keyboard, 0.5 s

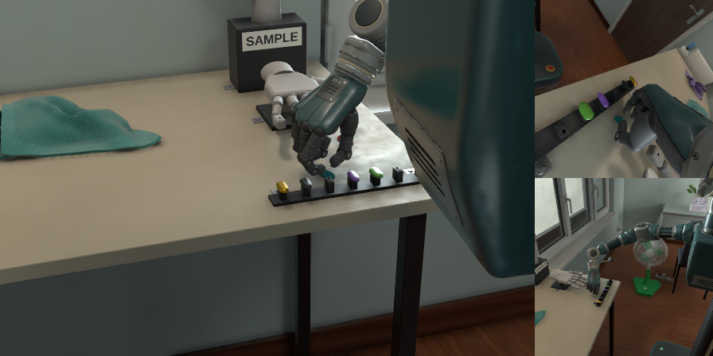R 74 524 1034, -5 100 6, -76 0 -66, 5, tips 17 32 106, 18 61 108, 6 44 74, -10 40 66, -22 39 60. Base. Camera 534, -1 46 89, 100 2 0

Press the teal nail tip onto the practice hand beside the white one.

> a1 f6 s1 x5 thumb 1 3 -1 index 1 -4 -1 middle 0 0 -1 little 0 0 -1
